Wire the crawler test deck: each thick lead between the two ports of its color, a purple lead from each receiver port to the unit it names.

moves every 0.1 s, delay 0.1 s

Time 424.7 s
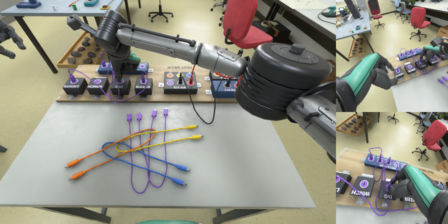C551 R451585362468595495522512597001t510535625i516557627m507545563r490543556l478541550e538540300 L399550342547588501501500400013t515473624i515434625m506457574r490460566l479461559e368533237 E500540

R501505498501500500500
R501505497505506499500
R500504496507508498500
R499504496508507499500
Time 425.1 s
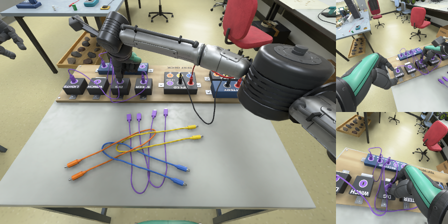C551 R451585362468595499525509597001t511535625i516557627m507545563r490543556l478541550e539540300 L399550342547588501501500400013t515473624i515434625m506457574r490460566l479461559e368532237 E500540

R498504497508502499500
R499505497506497500500
R499505498504496500500
R499505499501498500500
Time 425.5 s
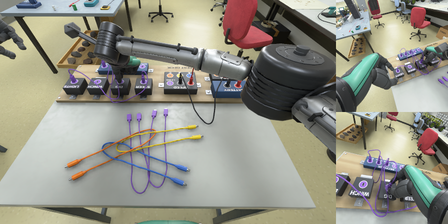C551 R451585361468594509526499597001t511535625i516557627m507545563r490543556l478541550e540540300 L399550342547588501501500400013t515473624i515434625m506457574r490460566l479461559e368533237 E500540

hold
hold
R499503500i503483494
R500502500t505512497i502488496m500500502r500499502l500499501
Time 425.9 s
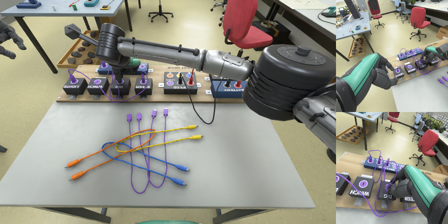C551 R451585361468594509525499597001t511535625i516557627m507545563r490543556l478541550e541541301 L399550342547588501501500400013t515473624i515434625m506457574r490460566l479461559e368532237 E500540

R500501500500496500500t504503499i500499498m500499504r500499503l501498505
R500500500500491500500t504496499i499506498m500499509r500498508l501497506
R500499501500487500500t504495499i499506498m500499505r500499505l501499507
R500498501500486499500t504496499i500506499e508497502
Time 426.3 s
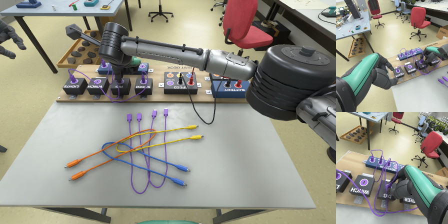C551 R451585361468594507517499598004t513532625i516560625m507544569r490541561l479539556e543541300 L399550342547588501501500400013t515473624i515434625m506457574r490460566l479461559e368532237 E500540

R499495500499489494500i500503500m500500502r500500502
R498491500499493488500t500499500l500500501
R496489500498496484500t499500500r500500502l500500501
R496489500499496484500i500499500m499500502r500500502
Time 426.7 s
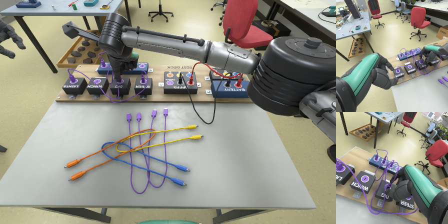C551 R451583361477597502504499600010t516529624i516565625m507544572r490541564l479539559e542538301 L399550342547588501501500400013t515473624i515434625m506457574r490460566l479461559e368532237 E500540

R497490500499496484500
R498491500499497485500m500500502
R499494500499498490500
Rm500500501
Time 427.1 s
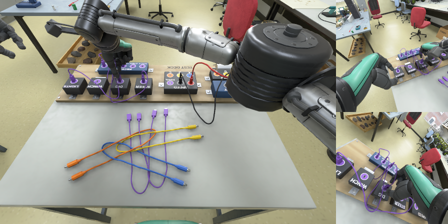C551 R451579361499600500499500600009t515529624i516564625m506543574r490541566l479539560e531533298 L399550342547588501501500400013t515473624i515434625m506457574r490460566l479461559e368532237 E500540

R500499500500500499500
hold
hold
hold
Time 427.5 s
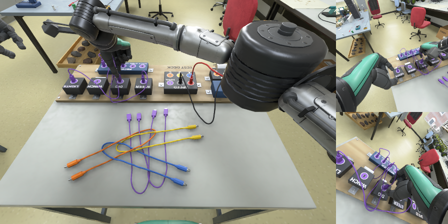C551 R451579361500600499499501600009t515529624i516564625m506543574r490541566l479539560e529532298 L399550342547588501501500400013t515473624i515434625m506457574r490460566l479461559e368532237 E500540

R500501500t500504500i500497500
R499502500
Ri500496500
Rt500503500i500496500
R500501500t500503500i500496500
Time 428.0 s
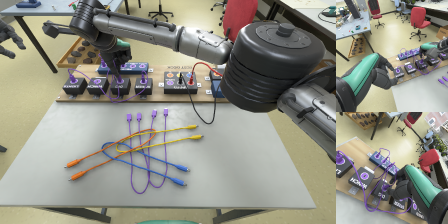C551 R451580361500600499499501600003t515533624i516560625m506543574r490541566l479539560e528532297 L399550342547588501501500400013t515473624i515434625m506457574r490460566l479461559e368532237 E500540

R500503500t500503500i500497500
R500506500t500501500i500499500
R500507499t500507498i501493498m500500499r500500499l500500499
Rt501514496i502486495m500500497r500500497l501500497
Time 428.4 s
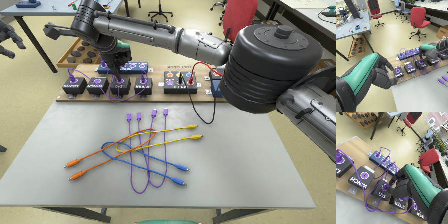C551 R450581361500600500499500600000t515536624i516557625m506543574r490541566l479539560e528533297 L399550342547588501501500400013t515473624i515434625m506457574r490460566l479461559e368532237 E500540

Rt501507498i501492498
Rt501505498i501494498m500500497r500500497
Rt501506498i501494498m500500497r500500498l500501498
Rt500507498i501493498m500500497r500501498
Rt501509497i502492497m500500497r500501498l500501498
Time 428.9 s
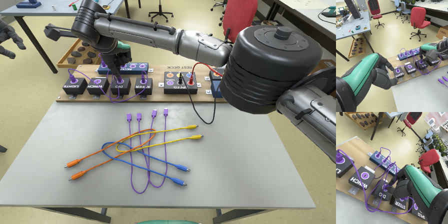C551 R450581361500600500499500600000t515538623i516554624m506544570r490540562l479539556e528533298 L399550342547588501501500400013t515473624i515434625m506457574r490460566l479461559e368532237 E500540

hold
Rt501511496i502490496m500501498r499501498l500500498
Rt501512496i501489495m500501498r499501498
Rt501513496i501487495m500501498r500501498l500501498
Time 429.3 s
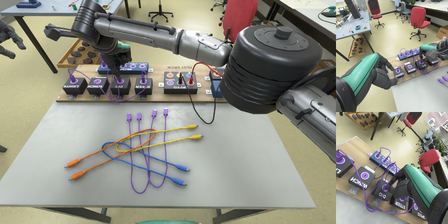C551 R450581361500600500499500600000t516539623i517553625m506544567r490542560l479540554e528533298 L399550342547588501501500400013t515473624i515434625m506457574r490460566l479461559e368532237 E500540

R500505499t501514495m500500498r500501498
R500507499t502515495i503486494m500500498r500501498l500501498
R500508499m500500498
R501510499
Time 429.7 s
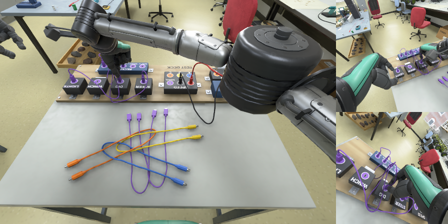C551 R450581361500600500499500600000t515539623i517553625m506545565r490543557l478541552e528533298 L399550342547588501501500400013t515473624i515434625m506457574r490460566l479461559e368532237 E500540

Rm500500499r500500499
hold
R500509499
hold
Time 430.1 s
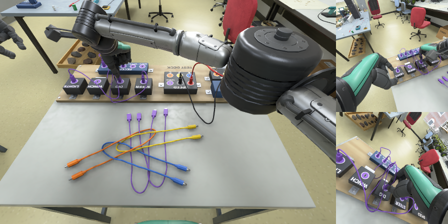C551 R450582361500600500499500600000t516540623i519554625m506545563r490543556l478542551e528534298 L399550342547588501501500400013t515473624i515434625m506457574r490460566l479461559e368533237 E500540

hold
R500504500
R500501500t500507497i500492496m500500502r500499502l500500501
R500499500t499495500i499504500m500500506r500499504l501499503
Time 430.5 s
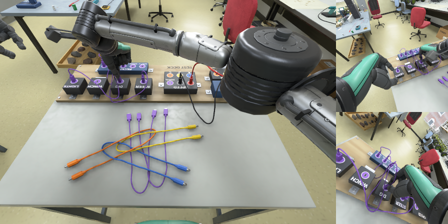C551 R450582361500600500499500600000t516540623i519554625m506545563r490543556l478542551e528534298 L399550342547588501501500400013t515473624i515434625m506457574r490460566l479461559e368532237 E500540

R500496500t499488501i498512501m500498509r500499505l501498507
R501490500t499488501i498513501m500499508r500499504l500499504
R502482499i498510501m500500502e501488500
R506473497501499499500t500497500i498503500m500500502r500500502l500500502
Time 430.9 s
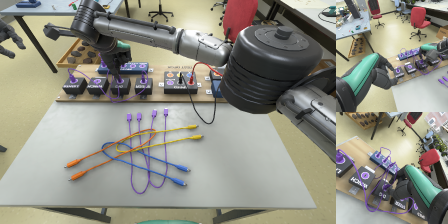C551 R450580361500600499499501600008t515530624i517564625m506543572r490541561l479540557e528533297 L399550342547588501501500400013t515473624i515434625m506457574r490460566l479461559e368532237 E500540

R513468495502497496500m500500502r500500502
R522472490504492487500m500500502r500500502
R528478487506487479500i500499500r500500502
R530485485508484473500l501500501
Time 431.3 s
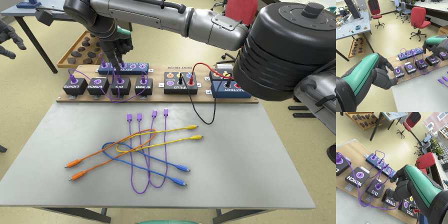C551 R456570359507600503494498600013t515527624i515567625m506543574r490541564l478540558e533527299 L399550342547588501501500400013t515473624i515434625m506457574r490460566l479461559e368532237 E500540

R530490485508483471500r500499501
R530492484508482471500r500499501l500499501e518491502
R530492484508482471500e520490501
R530493484509482471500e520485499
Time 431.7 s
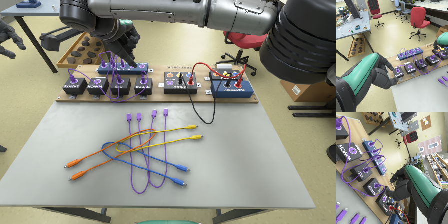C551 R469564354541589520469493595013t515527624i515566626m506543574r490540565l479539559e541521299 L399550342547588501501500400013t515473624i515434625m506457574r490460566l479461559e369532237 E500540

R530493485509483472500
R531493485507486476500
R530493486505490482500
R524494490503494489500 L500500500
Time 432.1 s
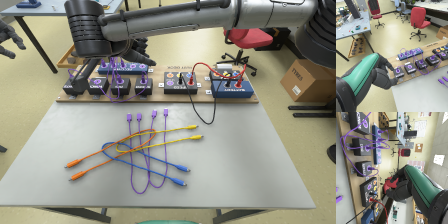C551 R482561349563565542446498584013t515527624i515566626m506543574r490540566l478539560e550514299 L399550342547588501501500400013t515473624i515434625m506457574r490460566l479461559e368532237 E500540

R517496493
R509498496
R503499498500500500500
hold
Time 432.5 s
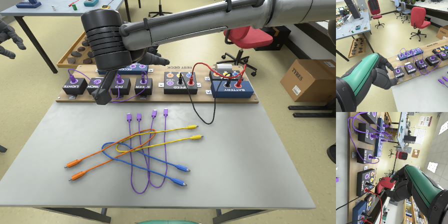C551 R490558346566558548441501581013t515527624i515566626m506543574r490540566l478539560e556512298 L399550342547588501501500400013t515473624i515434625m506457574r490460566l479461559e368532237 E500540

hold
hold
hold
B498503497
B495507494
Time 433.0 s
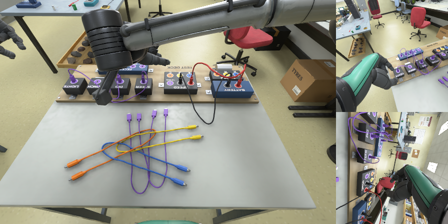C551 R490558346566558548441501581013t515527624i515566626m506543574r490540566l478539560e556512298 L399550342547588501501500400013t515473624i515434625m506457574r490460566l479461559e368532237 E500540

B492511490
B490514488
B487518485
B484521481
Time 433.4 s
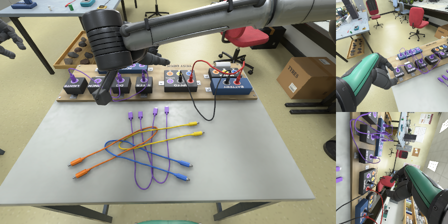C551 R490558346566558548441501581013t515527624i515566626m506543574r490540566l478539560e557512299 L399550342547588501501500400013t515473624i515434625m506457574r490460566l479461559e369532237 E500540

B482524478
B481528476
B479531474
B476534470
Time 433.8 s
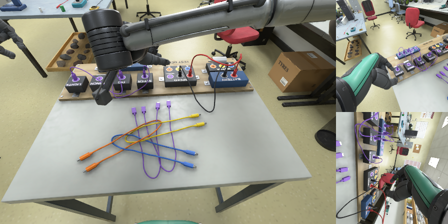C551 R490558346566558548441500581013t515527624i515566626m506543574r490540566l478539560e557512299 L399550342547588501501500400013t515473624i515434625m506457574r490460566l479461559e369532237 E500540

B474536468
B473539466
B472540465
R499500500 B471542463
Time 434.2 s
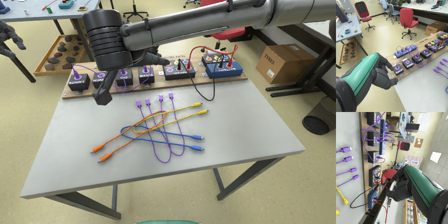C551 R490558346566558548441500581013t515527624i515566626m506543574r490540566l478539560e557512300 L399550342547588501501500400013t515473624i515434625m506457574r490460566l479461559e370532237 E500540

B470544462
B469545461
B468546460
B468546459
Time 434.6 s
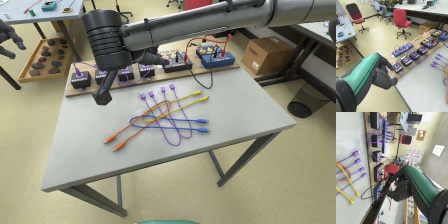C551 R490559346566558548441501581013t515527624i515566626m506543574r490540566l478539560e557512300 L399550342547588501501500400013t515473624i515434625m506457574r490460566l479461559e370532237 E500540

B468547459
B468547460
B468547460
B469546460
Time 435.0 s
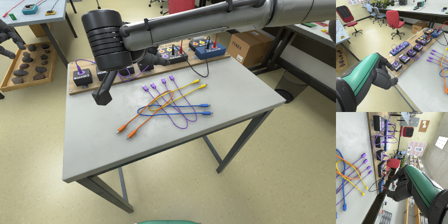C551 R490559346566558548441500581013t515527624i515566626m506543574r490540566l478539560e557512300 L399550342547588501501500400013t515473624i515434625m506457574r490460566l479461559e370532237 E500540

B469545461
B470543462
B471541463
B472540465
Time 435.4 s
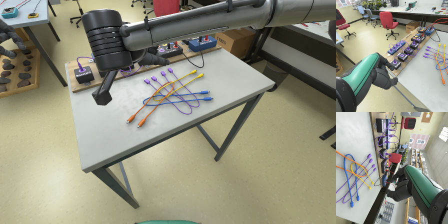C551 R490558346566558548441500581013t515527624i515566626m506543574r490540566l478539560e557512300 L399550342547588501501500400013t515473624i515434625m506457574r490460566l479461559e370532237 E500540

B473538467
B475536469
B477533471
B479530474
